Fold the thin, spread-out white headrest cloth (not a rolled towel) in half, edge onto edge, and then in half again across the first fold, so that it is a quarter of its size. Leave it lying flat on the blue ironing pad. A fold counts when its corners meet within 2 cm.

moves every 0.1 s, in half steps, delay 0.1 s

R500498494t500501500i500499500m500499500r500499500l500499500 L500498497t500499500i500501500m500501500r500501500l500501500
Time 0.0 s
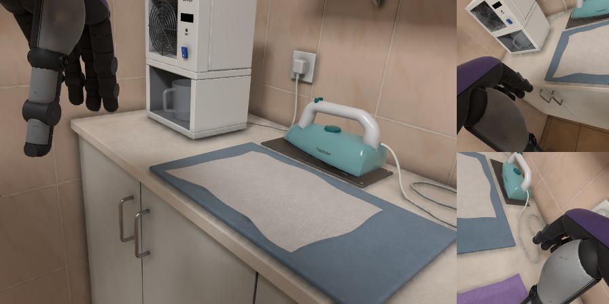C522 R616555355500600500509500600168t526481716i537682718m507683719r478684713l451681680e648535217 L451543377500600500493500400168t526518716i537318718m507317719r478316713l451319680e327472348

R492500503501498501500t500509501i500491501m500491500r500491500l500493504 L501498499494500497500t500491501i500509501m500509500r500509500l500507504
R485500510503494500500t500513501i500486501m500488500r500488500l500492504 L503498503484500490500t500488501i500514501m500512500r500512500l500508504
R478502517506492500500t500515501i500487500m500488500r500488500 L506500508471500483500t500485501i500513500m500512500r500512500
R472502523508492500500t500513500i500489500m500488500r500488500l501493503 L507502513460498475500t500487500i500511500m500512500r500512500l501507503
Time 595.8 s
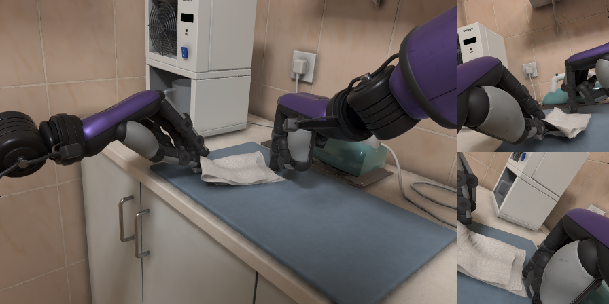C522 R535586446482591537481459589000t537577641i530583717m511576630r483570616l461568605e607464300 L488579437575560528473567431000t525431719i536409720m507412719r478412712l452409692e328590325

R499500499i500501500
R499502499
R500504497
R500504497i499504501
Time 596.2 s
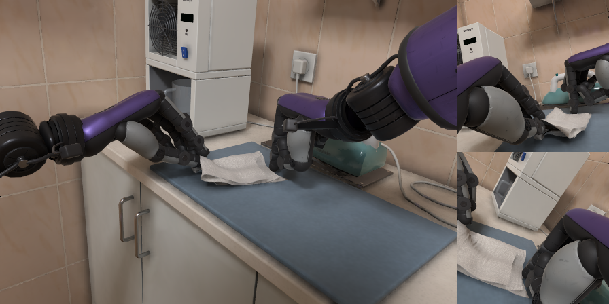C522 R535586446482591537481459589000t537576641i531581717m511576630r483570616l461568605e607465300 L488579437575560528473567431000t525431719i536409720m507412719r478412712l452409692e328590325

R500504497
Ri499505501
hold
Ri499506502
hold
Ri499507502
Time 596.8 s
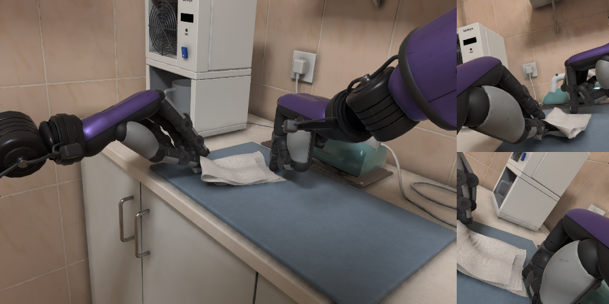C522 R535586446482591538481459589000t537576641i530582717m511576630r483570616l461568605e607465300 L488579437575560528473567431000t525431719i536409720m507412719r478412712l452409692e328590325

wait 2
R501504496i498507502
R504504493
R508504489
R511504489
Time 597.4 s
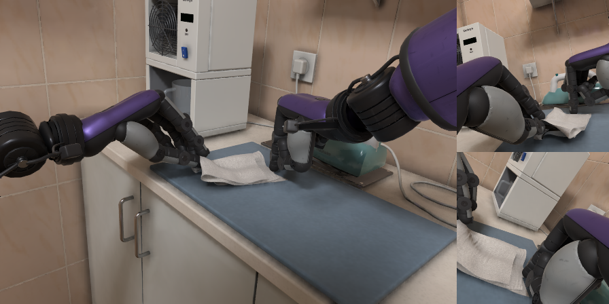C522 R535586446482591537481459589000t537577641i530584718m511576630r483570616l461568605e608465299 L488579437575560528473567431000t525431719i536409720m507412719r478412712l452409692e328590325

R511504489i499504501
R510504487i499502501
R510504487
R511504486i500499500
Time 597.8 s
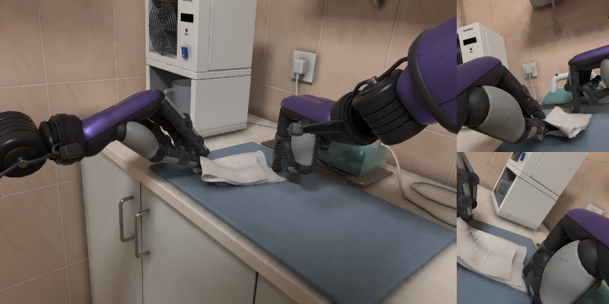C522 R536586444482591538481459589000t537577641i529589719m511576630r483570616l461568605e610466297 L488579437575560528473567431000t525431719i536409720m507412719r478412712l452409692e328589325

R511502489i501494498
Ri501494498
R501504496i500496499
hold
